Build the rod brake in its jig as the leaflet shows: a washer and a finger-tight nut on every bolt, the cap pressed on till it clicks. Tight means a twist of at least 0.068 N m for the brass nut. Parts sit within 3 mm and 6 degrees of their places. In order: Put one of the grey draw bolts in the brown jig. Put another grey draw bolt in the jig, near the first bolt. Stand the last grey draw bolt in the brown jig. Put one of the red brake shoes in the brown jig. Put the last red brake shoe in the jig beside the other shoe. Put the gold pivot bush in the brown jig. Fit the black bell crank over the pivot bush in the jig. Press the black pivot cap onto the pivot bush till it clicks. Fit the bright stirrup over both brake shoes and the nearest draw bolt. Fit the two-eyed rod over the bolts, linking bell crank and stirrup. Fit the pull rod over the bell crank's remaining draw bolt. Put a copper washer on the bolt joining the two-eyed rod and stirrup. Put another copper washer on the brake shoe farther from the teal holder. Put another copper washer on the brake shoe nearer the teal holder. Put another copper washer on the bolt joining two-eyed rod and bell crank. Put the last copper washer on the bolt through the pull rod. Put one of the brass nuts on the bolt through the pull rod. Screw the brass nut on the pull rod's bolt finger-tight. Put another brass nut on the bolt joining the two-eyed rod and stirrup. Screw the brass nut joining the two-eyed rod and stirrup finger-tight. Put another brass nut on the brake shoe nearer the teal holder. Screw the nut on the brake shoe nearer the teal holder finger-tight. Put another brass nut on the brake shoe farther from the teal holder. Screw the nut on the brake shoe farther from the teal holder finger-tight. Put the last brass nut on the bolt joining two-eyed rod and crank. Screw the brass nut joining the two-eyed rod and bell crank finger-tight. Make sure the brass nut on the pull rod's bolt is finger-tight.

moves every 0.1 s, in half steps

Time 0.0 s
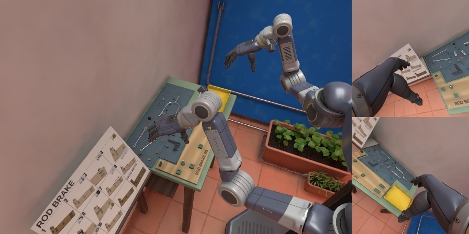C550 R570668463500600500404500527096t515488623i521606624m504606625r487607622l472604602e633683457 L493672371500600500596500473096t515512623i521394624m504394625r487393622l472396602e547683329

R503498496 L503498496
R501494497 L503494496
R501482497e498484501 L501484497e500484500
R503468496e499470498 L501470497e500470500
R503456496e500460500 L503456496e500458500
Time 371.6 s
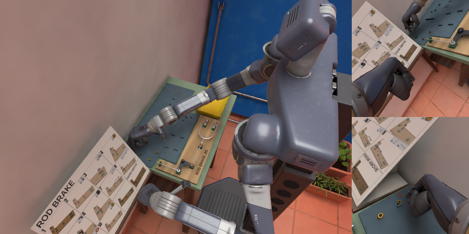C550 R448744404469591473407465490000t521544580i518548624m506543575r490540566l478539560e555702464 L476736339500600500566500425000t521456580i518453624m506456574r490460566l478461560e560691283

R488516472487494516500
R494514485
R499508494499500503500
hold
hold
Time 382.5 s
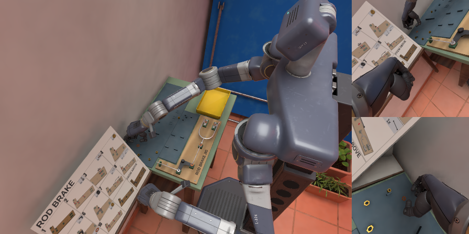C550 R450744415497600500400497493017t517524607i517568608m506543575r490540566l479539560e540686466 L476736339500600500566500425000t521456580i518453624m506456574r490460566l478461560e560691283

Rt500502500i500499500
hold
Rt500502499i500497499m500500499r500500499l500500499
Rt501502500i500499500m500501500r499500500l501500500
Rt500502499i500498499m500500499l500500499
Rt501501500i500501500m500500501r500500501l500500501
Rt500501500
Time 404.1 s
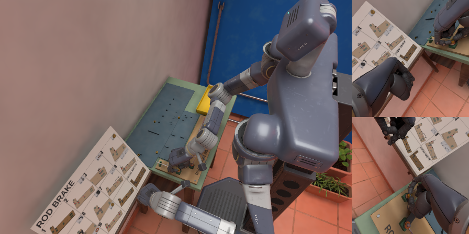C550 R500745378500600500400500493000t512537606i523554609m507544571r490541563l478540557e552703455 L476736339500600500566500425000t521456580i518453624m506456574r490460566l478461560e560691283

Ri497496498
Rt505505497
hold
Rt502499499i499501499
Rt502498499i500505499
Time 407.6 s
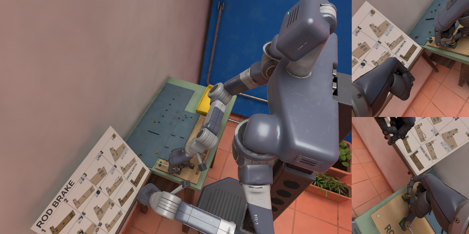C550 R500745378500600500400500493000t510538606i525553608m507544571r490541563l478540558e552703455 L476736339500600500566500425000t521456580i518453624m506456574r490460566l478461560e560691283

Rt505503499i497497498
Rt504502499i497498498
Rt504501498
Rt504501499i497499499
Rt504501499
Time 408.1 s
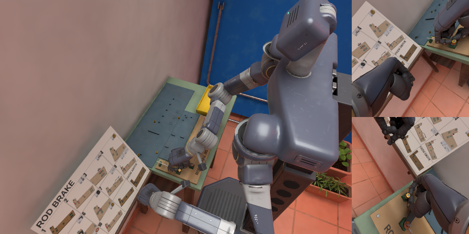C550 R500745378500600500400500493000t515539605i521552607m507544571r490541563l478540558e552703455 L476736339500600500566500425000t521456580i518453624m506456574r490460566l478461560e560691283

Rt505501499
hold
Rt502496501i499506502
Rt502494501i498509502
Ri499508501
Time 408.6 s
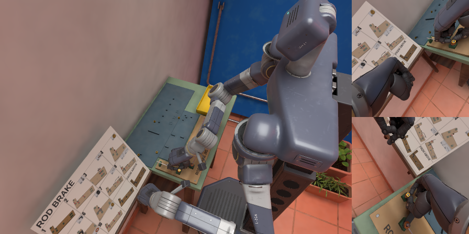C550 R500745379500600500400500493000t517537605i519554607m507544571r490541563l478540558e552703455 L476736339500600500566500425000t521456580i518453624m506456574r490460566l478461560e560691283

Rt498497500i502505500
Rt494500500i507500500
Rt491502500i509497500
Rt493502500i507496500
Rt497504500i502495500
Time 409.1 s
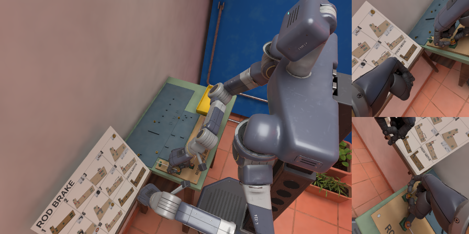C550 R501745378500600500400500492002t510534606i526559608m507544571r490541563l478540558e552703455 L476736339500600500566500425000t521456580i518453624m506456574r490460566l478461560e560691283

Rt502505499i497494499
Rt504507499i495493498
Rt505505499
hold
Rt505503498
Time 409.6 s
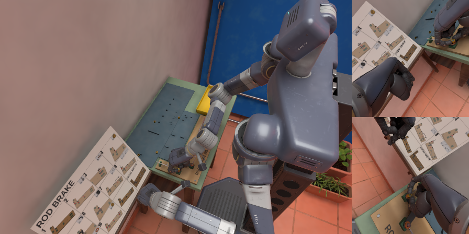C550 R500745378500600500400500493000t512539606i524552608m507544571r490541563l478540558e552703455 L476736339500600500566500425000t521456580i518453624m506456574r490460566l478461560e560691283

Ri498498498
Rt504501498i497498498
Rt504501499
Rt505501499i498499499
hold
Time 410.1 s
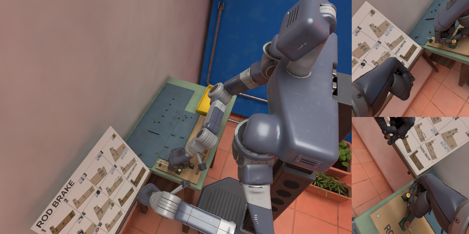C550 R500745379500600500400500493000t515539605i521552607m507544571r490541563l478540558e552703455 L476736339500600500566500425000t521456580i518453624m506456574r490460566l478461560e560691283

Rt504502499i499499500
Rt502496501i498504502
Rt502495501i498507502
Rt502494501i498509501
Rt500497500i501506501
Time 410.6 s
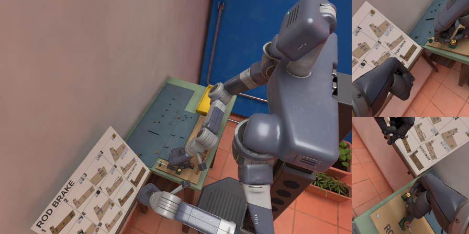C550 R500745378500600500400500493001t517535606i518558608m507544571r490541563l478540558e552703455 L476736339500600500566500425000t521456580i518453624m506456574r490460566l478461560e560691283

Rt496499500i505502500
Rt492501500i508498500
Rt491502500i508496500
Rt495503500i504496500
Rt500505500i499495499
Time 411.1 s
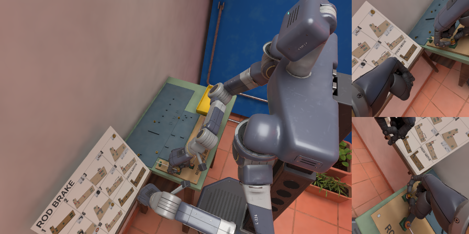C550 R501745378500600500400500492001t508535606i527557608m507544571r490541563l478540558e552703455 L476736339500600500566500425000t521456580i518453624m506456574r490460566l478461560e560691283

Rt504507499i496493498
Rt505506499i496493498
Rt505504499i497495499
Ri497497498
Rt505503498
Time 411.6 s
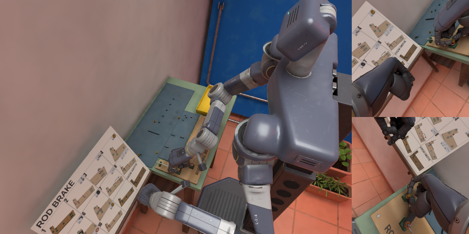C550 R500745378500600500400500493000t510538606i524553609m507544571r490541563l478540558e552703455 L476736339500600500566500425000t521456580i518453624m506456574r490460566l478461560e560691283

Rt505503498i497497497
Rt505501498i498498498
Ri498498499
Rt505501499i498499499
hold
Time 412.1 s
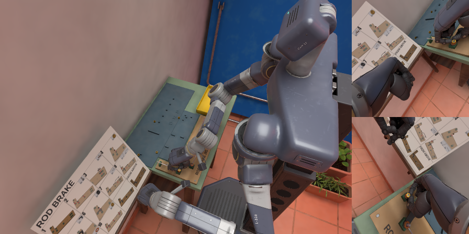C550 R500745379500600500400500493000t515539605i521552607m507544571r490541563l478540558e552703455 L476736339500600500566500425000t521456580i518453624m506456574r490460566l478461560e560691283

Rt504502499
Rt502496501i499506502
Rt502494501i498509502
Rt501494501i499508502
Rt497497500i503504500
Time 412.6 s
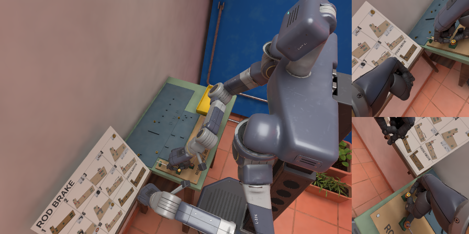C550 R500745378500600500400500493002t517534606i518558608m507544571r490541563l478540558e552703455 L476736339500600500566500425000t521456580i518453624m506456574r490460566l478461560e560691283

Rt493500500i507499500
Rt491502500i509497500
Rt493503500i506496500
Rt498504500i501495499
Rt503506499i497493498
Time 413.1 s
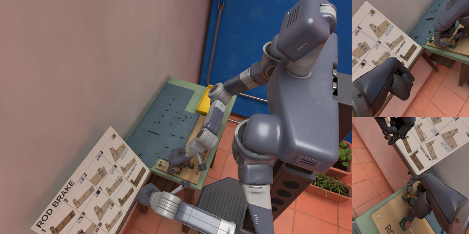C550 R500745378500600500400500492000t508535606i527556608m507544571r490541563l478540558e552703455 L476736339500600500566500425000t521456580i518453624m506456574r490460566l478461560e560691283

Rt505507499i495493498
Rt505505499
hold
Rt505503498i498497498
hold
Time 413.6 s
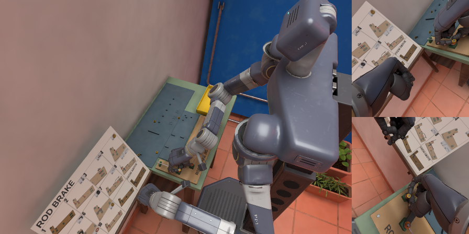C550 R500745378500600500400500493000t512540606i523552608m507544571r490541563l478540558e552703455 L476736339500600500566500425000t521456580i518453624m506456574r490460566l478461560e560691283

Rt505501498i498499498
Ri498499499
Rt505501499i498499499
hold
Rt505502499i499499500
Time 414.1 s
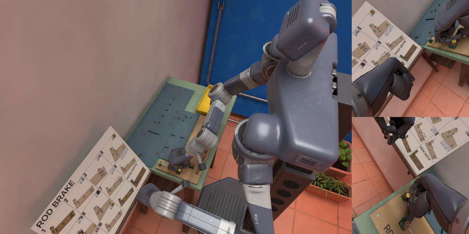C550 R500745379500600500400500493000t515539605i520552607m507544571r490541563l478540558e552703456 L476736339500600500566500425000t521456580i518453624m506456574r490460566l478461560e560691283

Rt503496501i499505502
Rt503495501i498508502
Rt502494500i498508501
Rt499497500i501505500
Rt495499500i506501500
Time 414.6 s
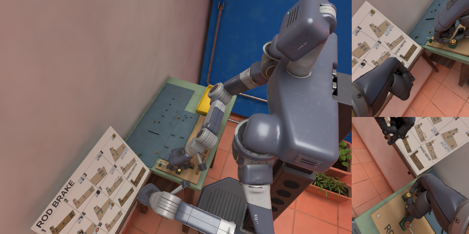C550 R501745378500600500400500492004t517533606i518560608m507544571r490541563l478540558e552703455 L476736339500600500566500425000t521456580i518453624m506456574r490460566l478461560e560691283

Rt492502500i509498500
Rt492502500i508496500
Rt496503500i503495500
Rt501505500i498494499
Rt504507499i495493498
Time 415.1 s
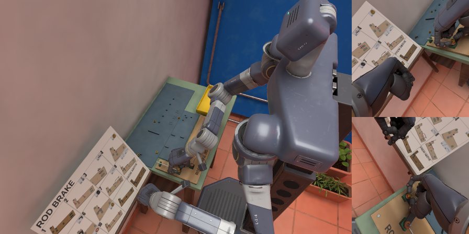C550 R500745378500600500400500492000t509536606i527555608m507544571r490541563l478540558e552703455 L476736339500600500566500425000t521456580i518453624m506456574r490460566l478461560e560691283

R503500501t505506499
hold
Rt505503498
Rt505503498i498497498
Rt506503498i497497498
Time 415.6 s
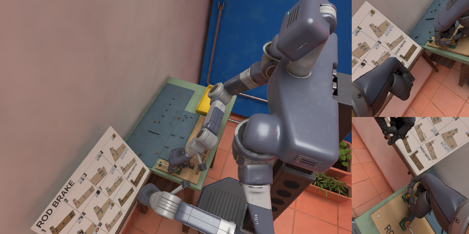C550 R500745378500600500400500493000t512537606i524554608m507544571r490541563l478540558e552703455 L476736339500600500566500425000t521456580i518453624m506456574r490460566l478461560e560691283

Ri497497498
Rt506504498i497496498
hold
Ri498496498
Rt502500499i498501499
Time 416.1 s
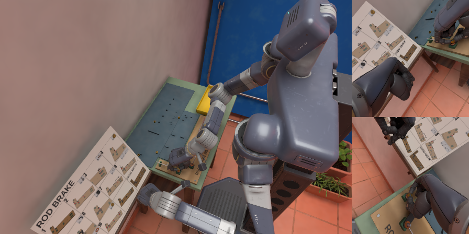C550 R500745378500600500400500493000t516535607i519555609m507544571r490541563l478540558e552703455 L476736339500600500566500425000t521456580i518453624m506456574r490460566l478461560e560691283

Rt502499499i499503499
Rt502498499i499505499
Rt500498500i501504500
Rt496499500i504502500
Rt492501500i508498500
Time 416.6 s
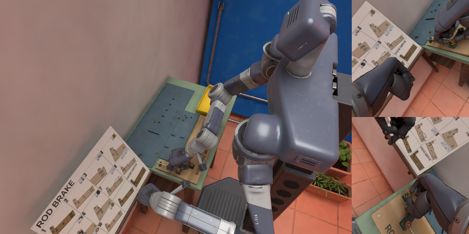C550 R501745378500600500400500492005t517533606i520561608m507544571r490541563l478540558e552703455 L476736339500600500566500425000t521456580i518453624m506456574r490460566l478461560e560691283

Rt490502500i508496500
Rt494503500i505496500
Rt499504499i500495499
Rt504506499i497493499
Rt505507498i496493498
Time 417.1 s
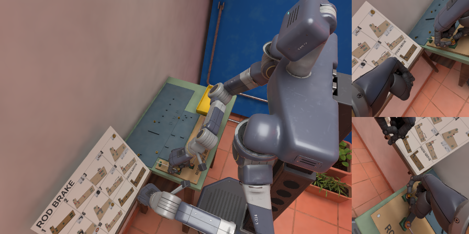C550 R500745378500600500400500493000t509537605i526554608m507544571r490541563l478540558e552703455 L476736339500600500566500425000t521456580i518453624m506456574r490460566l478461560e560691283

Rt505504499
Ri497496498
Rt505503499i497497498
Ri497497498
Rt504502499i497498498
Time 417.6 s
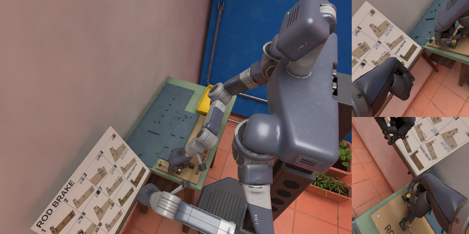C550 R500745378500600500400500493000t513539605i523552608m507544571r490541563l478540558e552703455 L476736339500600500566500425000t521456580i518453624m506456574r490460566l478461560e560691283

Rt505501498i497499498
Ri497499499
Rt504501499
Rt504502499
Rt502496502i499505502
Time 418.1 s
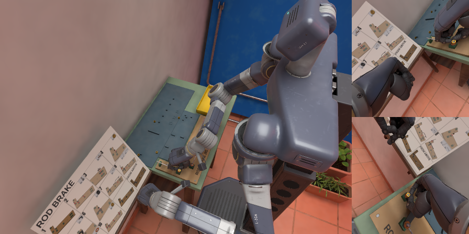C550 R500745379500600500400500493000t516539605i519552607m507544571r490541563l478540558e552703455 L476736339500600500566500425000t521456580i518453624m506456574r490460566l478461560e560691283

Rt503494501i499508502
Rt502494501i499508501
Rt498496500i502505500
Rt494500500i506501500
Rt491502500i509497500
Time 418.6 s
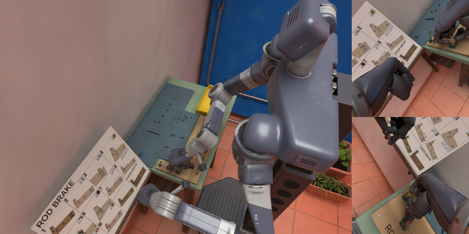C550 R501745378500600500400500492004t515533606i521560608m507544571r490541563l478540558e552703455 L476736339500600500566500425000t521456580i518453624m506456574r490460566l478461560e560691283

Rt493503500i507496500
Rt497504500i502495500
Rt502506499i498494499
Rt505507499i496493498
Rt505505499i496495498
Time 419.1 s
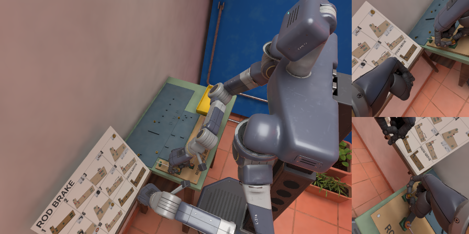C550 R500745378500600500400500493000t510538606i526553608m507544571r490541563l478540558e552703455 L476736339500600500566500425000t521456580i518453624m506456574r490460566l478461560e560691283

hold
Rt505503498
Rt504501499i498498499
Rt504501499i497498499
Rt504501499
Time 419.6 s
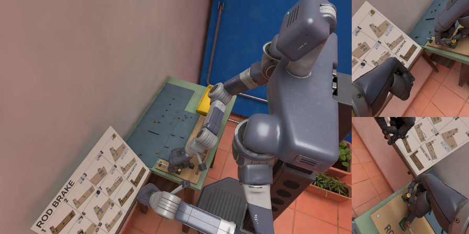C550 R500745378500600500400500493000t513539605i523552608m507544571r490541563l478540558e552703455 L476736339500600500566500425000t521456580i518453624m506456574r490460566l478461560e560691283

Rt504501499i497498499
Rt505502499
Ri499499499
Rt502496501i499505501
Rt502495500i499508501
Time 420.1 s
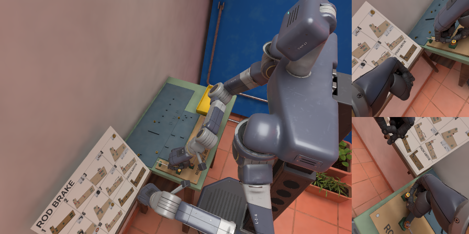C550 R500745379500600500400500493000t516539605i519552607m507544571r490541563l478540558e552703456 L476736339500600500566500425000t521456580i518453624m506456574r490460566l478461560e560691283

Rt502494500i499508501
Rt500497500i501505501
Rt496499500i505501500
Rt492501500i508498500
Rt492502500i508497500
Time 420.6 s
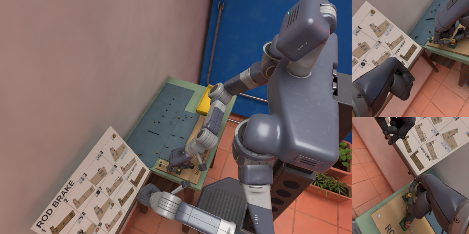C550 R501745378500600500400500492004t513533606i523559608m507544571r490541563l478540558e552703455 L476736339500600500566500425000t521456580i518453624m506456574r490460566l478461560e560691283

Rt495503500i504496500
Rt500505500i499495499
Rt504507499i496493498
Rt505507499i496493498
Rt505504499i497495499
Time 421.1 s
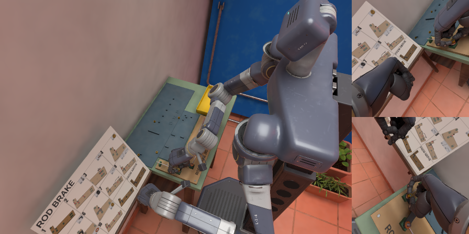C550 R500745378500600500400500493000t510538606i525553608m507544571r490541563l478540558e552703455 L476736339500600500566500425000t521456580i518453624m506456574r490460566l478461560e560691283

hold
Rt505503498i497497498
Rt504501499
Rt504501499i497499498
Rt504501499
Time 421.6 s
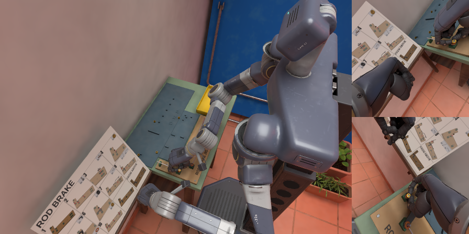C550 R500745378500600500400500493000t514539605i522552607m507544571r490541563l478540558e552703455 L476736339500600500566500425000t521456580i518453624m506456574r490460566l478461560e560691283

Rt505502499i498499499
hold
Ri499499500
Rt502495501i498506502
Rt502494500i498509501
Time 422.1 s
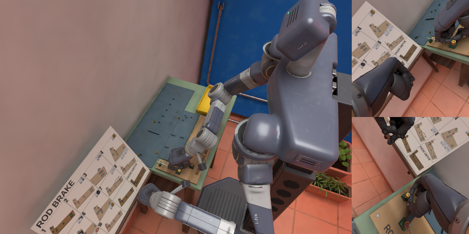C550 R500745379500600500400500493000t516539605i519553607m507544571r490541563l478540558e552703455 L476736339500600500566500425000t521456580i518453624m506456574r490460566l478461560e560691283

Rt501494500i499508501
Rt498497500i503504501
Rt494500500i507499500
Rt491502500i509497500
Ri506496500
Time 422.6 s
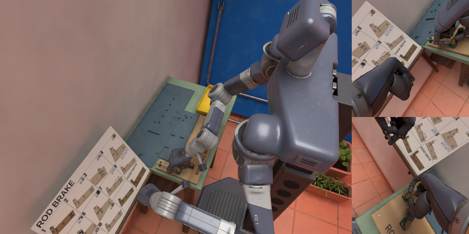C550 R501745378500600500400500492004t513533606i523559608m507544571r490541563l478540558e552703455 L476736339500600500566500425000t521456580i518453624m506456574r490460566l478461560e560691283

Rt498504500i501495499
Rt503506499i497494498
Rt505507499i495493498
Rt505505499
hold
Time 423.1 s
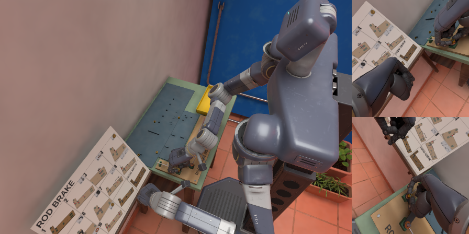C550 R500745378500600500400500493000t510538606i524553608m507544571r490541563l478540558e552703455 L476736339500600500566500425000t521456580i518453624m506456574r490460566l478461560e560691283

Rt505503499i498497498
Rt504502499
Rt505501498i498499498
Ri498499499
Rt504501499i497499499
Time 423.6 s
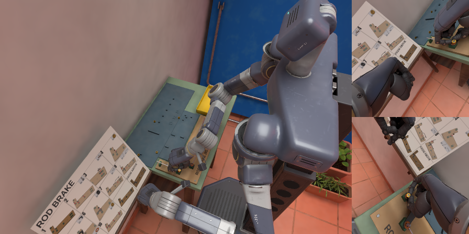C550 R500745378500600500400500493000t515539605i521552607m507544571r490541563l478540558e552703455 L476736339500600500566500425000t521456580i518453624m506456574r490460566l478461560e560691283

Rt504502499
Rt504502499
Rt502496501i499505501
Rt503495501i499508502
Rt502494501
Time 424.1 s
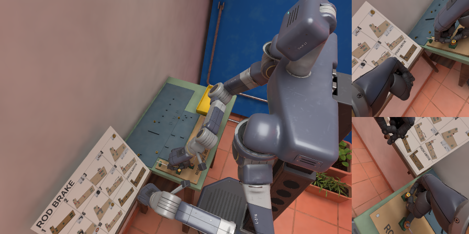C550 R500745379500600500400500493000t516537605i519554607m507544571r490541563l478540558e552703455 L476736339500600500566500425000t521456580i518453624m506456574r490460566l478461560e560691283

Rt500497500i502505501
Rt495499500i506501500
Rt491501500i508498500
Rt491502500i507496500
Rt496503500i503495499
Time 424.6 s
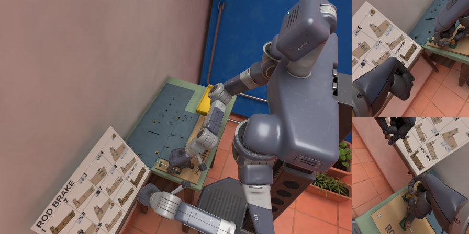C550 R501745378500600500400500492003t511533606i525559608m507544571r490541563l478540558e552703455 L476736339500600500566500425000t521456580i518453624m506456574r490460566l478461560e560691283

Rt501506500i498494499
Rt505507499i496493498
Rt506506499i496494498
Rt505504499
Ri497496498
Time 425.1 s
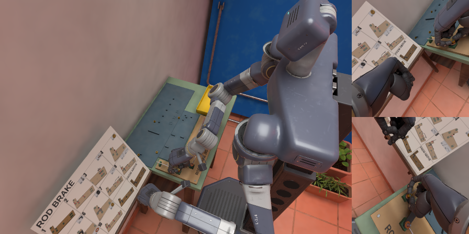C550 R500745378500600500400500493000t511538606i525553608m507544571r490541563l478540558e552703455 L476736339500600500566500425000t521456580i518453624m506456574r490460566l478461560e560691283

Rt504503498i497497498
Rt504502498i497498498
Rt505501498
Ri498499499
Rt504502499
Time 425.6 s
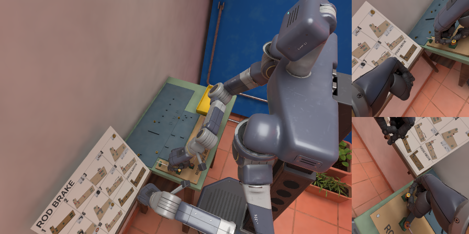C550 R500745378500600500400500493000t515538605i521552607m507544571r490541563l478540558e552703455 L476736339500600500566500425000t521456580i518453624m506456574r490460566l478461560e560691283

Rt504502499
Rt502497501i498504501
Rt502495501i498506502
Rt502494500i498508501
Rt501496500i501506501
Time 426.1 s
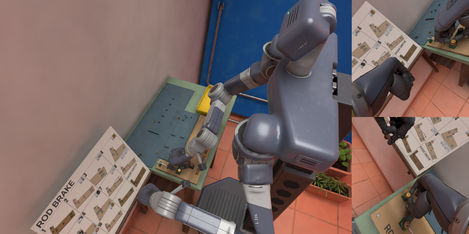C550 R500745378500600500400500493002t517534606i518557608m507544571r490541563l478540558e552703455 L476736339500600500566500425000t521456580i518453624m506456574r490460566l478461560e560691283

Rt497499500i504503500
Rt492501500i507499500
Rt490502500i508496500
Rt494503500i505495500
Rt499505500i500494499
